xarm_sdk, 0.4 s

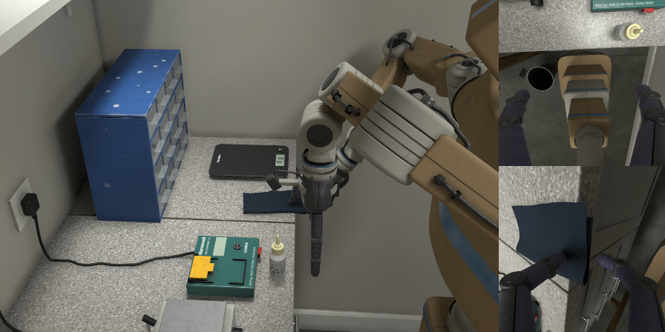R 359 -346 3, 60 7 -80, -79 -9 -60, 40, tips 0 -29 146, 0 28 146. L 346 15 193, 0 0 -100, 0 -100 0, 126, tips 0 75 146, 0 -74 147. Camera 392 769 836, 8 -84 -54, -100 -8 -2
right.set_servo_cartesian([359.0, -346.4, 2.5, -143.0, 0.0, -83.5])
right.set_gripper_position(268)
right.move_thumb(0.0, -28.6, 146.1)
right.move_index(0.0, 27.8, 146.4)
left.set_servo_cartesian([346.1, 14.6, 192.5, -179.9, 0.1, 0.0])
left.set_gripper_position(850)
left.move_thumb(0.0, 74.6, 146.0)
left.move_index(0.0, -74.0, 146.5)

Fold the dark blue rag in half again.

right.set_servo_cartesian([370.9, -350.1, -3.0, -128.1, -0.4, -83.9])
right.set_gripper_position(269)
right.move_index(0.0, 28.4, 146.4)
left.set_servo_cartesian([346.0, 14.7, 192.5, -179.9, 0.0, 0.0])
